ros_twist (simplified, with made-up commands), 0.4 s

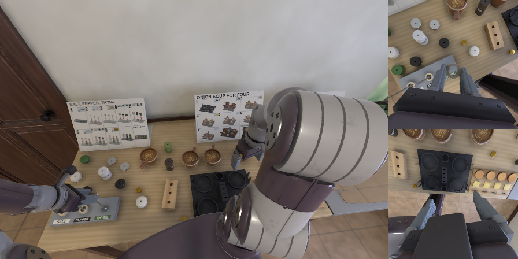R 240 -332 1173, 0 -1 -100, 0 -100 1, 94. L 384 245 1066, 26 -33 -90, -79 -61 -1, 34. Base. Head -22 48. Camera 14 -30 1705, 62 -26 -74, -38 -92 0

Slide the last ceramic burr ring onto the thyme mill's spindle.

right_twist: {linear: {x: 0.000, y: 0.001, z: 0.000}, angular: {x: 0.00, y: 0.00, z: 0.00}}
right_gripper: {position: 0.094}
left_twist: {linear: {x: 0.019, y: 0.030, z: -0.008}, angular: {x: 0.01, y: 0.00, z: 0.19}}
left_gripper: {position: 0.022}
cmd_vel: {linear: {x: 0.000, y: 0.000}, angular: {z: 0.000}}
head: {pan: 0.00, tilt: 0.00}
